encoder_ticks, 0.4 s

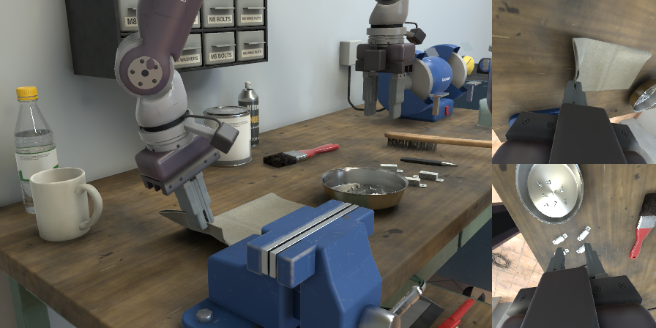R joints -22 28 19 113 -1 20 -65, 378 -62 145, 0 -1 -100, 100 -5 0, 40. L joints 34 51 25 76 22 41 -55, 425 368 57, -2 -31 -95, -4 -95 31, 2. Torso joints 865. Camera -42 782 319, 65 -71 -29, -74 -67 -2
1799,2370,2262,3330,2040,2280,1310,40,2435,2627,2331,2916,2301,2516,1421,2,865

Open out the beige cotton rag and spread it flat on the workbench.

1800,2370,2262,3331,2040,2279,1310,40,2460,2712,2319,2844,2314,2538,1392,0,865
